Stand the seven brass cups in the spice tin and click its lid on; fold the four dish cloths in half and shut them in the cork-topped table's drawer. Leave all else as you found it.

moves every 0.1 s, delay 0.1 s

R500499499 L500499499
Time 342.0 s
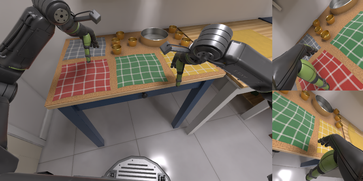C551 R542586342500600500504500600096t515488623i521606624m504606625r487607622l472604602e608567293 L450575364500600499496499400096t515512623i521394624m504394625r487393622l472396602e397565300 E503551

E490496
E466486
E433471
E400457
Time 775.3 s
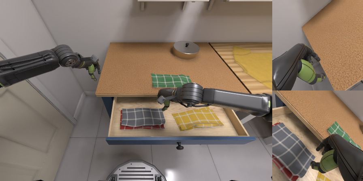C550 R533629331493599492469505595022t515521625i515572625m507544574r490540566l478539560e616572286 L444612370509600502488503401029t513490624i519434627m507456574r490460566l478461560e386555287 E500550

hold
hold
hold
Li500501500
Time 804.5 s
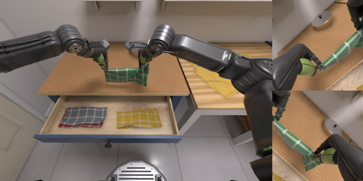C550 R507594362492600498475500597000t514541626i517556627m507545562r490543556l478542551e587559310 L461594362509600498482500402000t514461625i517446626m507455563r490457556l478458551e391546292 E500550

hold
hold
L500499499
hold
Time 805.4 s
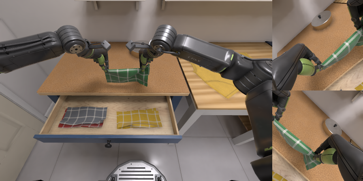C550 R508594360492600498474500597000t514541626i517556627m507545562r490543556l478542551e589560309 L462595360509600498482500402000t514461625i517446626m507455563r490457556l478458551e391546291 E500550

R512500481500499500500 L511500481
R514500477500498500500 L513500477
R515501475 L515501475
R515504475499498500500 L515504475
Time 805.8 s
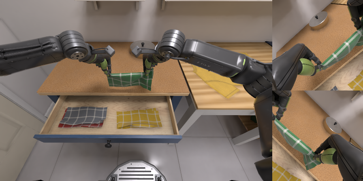C550 R513594351492600498472499596000t514541626i517556627m507545562r490543556l478542551e596560305 L468595351509600498482500402000t514461625i517446626m507455563r490457556l478458551e391546291 E500550

R515508476499497500500 L514508477e503501503
R513514481500497500500 L512513481e504503504
R511519487500497500500 L510517487e503505504
R508521493500497500500 L508521492
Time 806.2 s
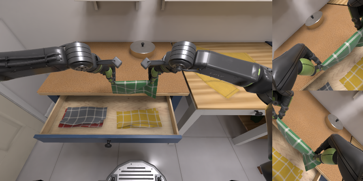C550 R518599344492600498469500595000t514541626i517556627m507545562r490543556l478542551e602562301 L473599344509600498482500402000t514461625i517446626m507455563r490457556l478458551e392547292 E500550

R506523497499497500500 L506523496
R505523499500497500500 L504522499
R504524499500497500500 L503523499
R504524500500497500500 L503522499
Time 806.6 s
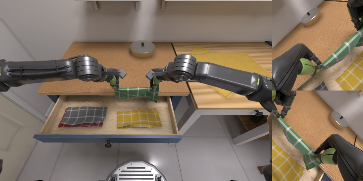C550 R521609343492600497465500593000t514541626i517556627m507545562r490543556l478542551e606567297 L475609343508600498482500402000t514461625i517446626m507455563r490457556l478458551e394551294 E500550

R504523500500498500500 L503521500
R504521500500498500500 L503519500
R503518500500498500500 L503517499e504508503
R503515499 L502514499e502504502
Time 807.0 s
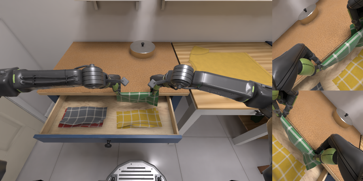C550 R522620343492600496461500592000t514541626i517556627m507545562r490543556l478542551e607572295 L477619343508600498482499402000t514461625i517446626m507455563r490457556l478458551e396557296 E500550

R502513498500499500500 L501512499
R501512499501499500500 L500512498
R500513498 L500513497
R500512497500499500500 L500512496
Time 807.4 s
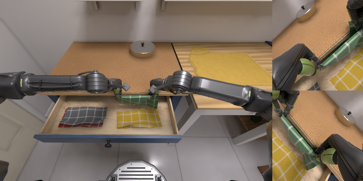C550 R523626343492600497460500592000t514541626i517556627m507545562r490543556l478542551e608575294 L477625342508600498482500402000t514461625i517446626m507455563r490457556l478458551e396561297 E500550

R500511496 L500511495
R500509493500499500500 L500509492
R500507489 L499507489
R500504487 L499506487
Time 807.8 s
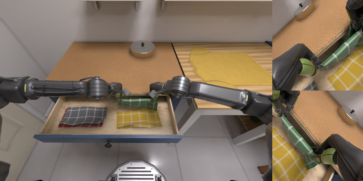C550 R523630340492600496459500591000t514541626i517556627m507545562r490543556l478542551e608577292 L477630339508600498482500402000t514461625i517446626m507455563r490457556l478458551e396564296 E500550

R500503486 L500505485
R500502485 L499504485
R501502486 L499504485
R500503486 L500505485
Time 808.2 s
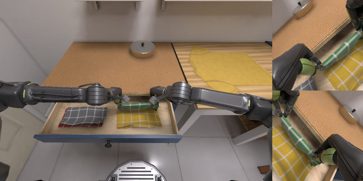C550 R523632335492600496459500591000t514541626i517556627m507545562r490543556l478542551e610579290 L477632334508600498482500402000t514461625i517446626m507455563r490457556l478458551e395566295 E500550

R500504486 L500505486
R500505486500499500500 L499506486500501500500e498502498
R500505487 L500506487
R500503491 L500503492
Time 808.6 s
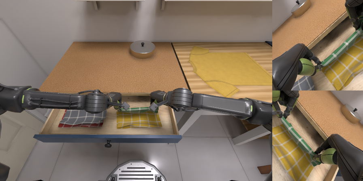C550 R523634330492600496458500591000t514541626i517556627m507545562r490543556l478542551e611580289 L477634329509600498482500402000t514461625i517446626m507455563r490457556l478458551e394567294 E500550

hold
hold
hold
hold
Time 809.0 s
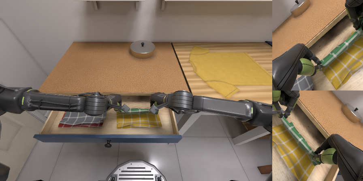C550 R523634329492600496458500591000t514541626i517556627m507545562r490543556l478542551e611581288 L477635327508600498481500402000t514461625i517446626m507455563r490457556l478458551e394568294 E500550

hold
hold
R500501496 L500501496
R500502492500499500500 L500503492
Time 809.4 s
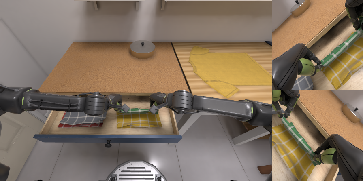C550 R523634329492600496458500591000t514541626i517556627m507545562r490543556l478542551e611581288 L477635327508600498481500402000t514461625i517446626m507455563r490457556l478458551e394568294 E500550

R501504488 L499505489
R501504486500499500500 L499506488500501500500
R500505485 L500506488
R500506486500499500500 L500506488
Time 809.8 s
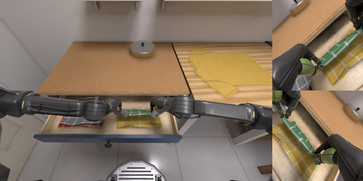C550 R523637323492600496457500590000t514541626i517556627m507545562r490543556l478542551e612582286 L477638323509600498481500402000t514461625i517446626m507455563r490457556l478458551e394571293 E500550

R500507487500498500500 L499508489
R500507488 L499508490
R500508489500499500500 L500508492
R500509491500499500500 L500508492
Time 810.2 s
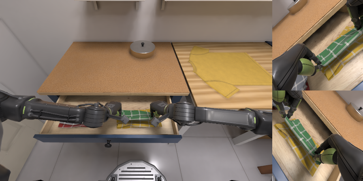C550 R523639319492600496455500589000t514541626i517556627m507545562r490543556l478542551e613584284 L477641319509600498480500402000t514461625i517446626m507455563r490457556l478458551e394573292 E500550

R500509492500498499500 L499509493
R500509492 L499509493
R500510492500499500500 L500509494e501504500
R500509492 L500509494e502504500
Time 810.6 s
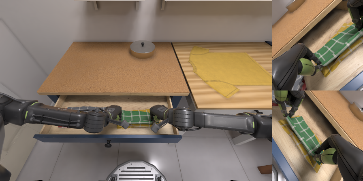C550 R523644315493600496453500588000t514541626i517556627m507545562r490543556l478542551e613586282 L477646316508600498481500402000t514461625i517446626m507455563r490457556l478458551e394577291 E500550

R501508493500499500500 L500507495e501504499
R500506494 L500506496
R500503497 L500503497
hold
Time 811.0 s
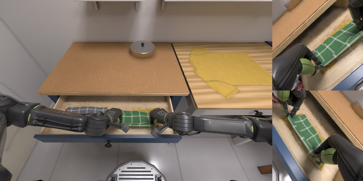C550 R523648313493600496452500588000t514541626i517556627m507545562r490543556l478542551e613588281 L477649315508600498481500402000t514461625i517446626m507455563r490457556l478458551e395579291 E500550

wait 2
Rt502515495i502485495m500500501r499500501l500500501 Lt501488496i501513496m500501501r499500501l500500501
R500498499t501502498i500496498m500499505r499500503l500500503 L499498499t501499498i500502499m500501505r500500503l501501503
Rt501488499i499509499m500498508r500499505l501498506 Lt501510499i498488500m500502510r500502508l501502507
R500497499t501484498i498515499m500500506r500498505l501498507 L499497499t501513499i498483500m500500508r500502505l500502504
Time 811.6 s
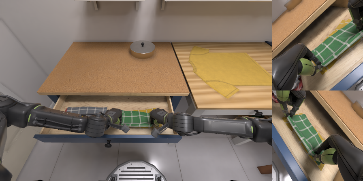C550 R523647313493600495452500588000t514540626i517555626m507544565r490543558l478542553e613588281 L477649314508600498481500402000t514464625i517448626m507456566r490458558l478459553e394578291 E500550

R500497499t501483499i498516499m500500504r500499504 L500497499t500513500i498482499m499500506r500501503
R500496499t500491499i499508499m500500502l501499503 L501497500t500508500i499491499r500500502l500500502
R500496500t500497500i500502500m500500502r500500502l500500501 L501496500t500503500
R500496500i500499500m500500502r500500502l500500501 L500495499m500500501r500500502
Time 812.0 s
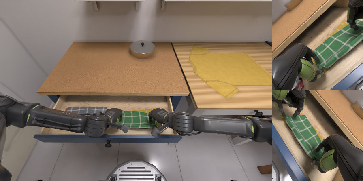C550 R523647313493600495452500588018t515524624i515570625m507543571r490542563l479539559e614587281 L477648315508600498481500402017t515476624i515430625m506456573r490459563l478461557e394578291 E500550

R500495499m500500502 L499495499r500500502l501500502
R500493499m499500502r500500502 L500494499
R500491500r500499501 L500492499t500499500r500500502
R500490499r500499501 L500489499
